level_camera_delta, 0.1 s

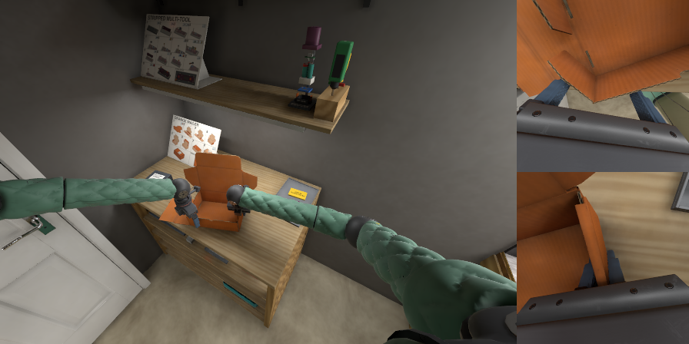R -85 830 614, 4 97 25, 99 0 -17, 16. L -327 789 552, 0 100 0, 75 0 -67, 100. Base. Camera 851, 0 66 75, 100 0 0

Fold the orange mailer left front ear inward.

R500509501502500500499 L532500504501496500499 B500500500
